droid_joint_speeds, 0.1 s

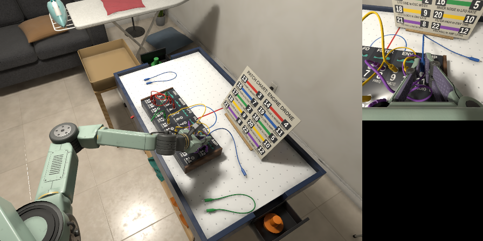R joints -62 81 91 121 141 62 -59, 830 -30 846, 78 -14 -61, -18 -98 0, 11. Torso joints 614. Base. Camera 348 -314 1660, 47 41 -78, 66 -75 0

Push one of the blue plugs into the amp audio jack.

[0.19, 0.26, -0.17, -0.30, -0.86, 0.23, 0.33, 0.94, 0.000, 0.000, 0.000, 0.00]
